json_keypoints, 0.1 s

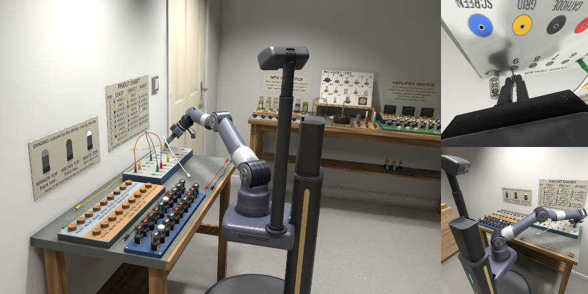R 638 -453 85, 63 21 -75, -31 95 1, 10. Base. Camera -168 1675 767, 21 -93 -29, -97 -23 3
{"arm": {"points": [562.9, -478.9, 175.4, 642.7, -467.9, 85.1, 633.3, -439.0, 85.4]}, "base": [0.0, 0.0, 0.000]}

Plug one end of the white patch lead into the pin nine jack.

{"arm": {"points": [563.4, -478.6, 176.1, 641.4, -462.8, 85.7, 635.2, -443.8, 85.9]}}
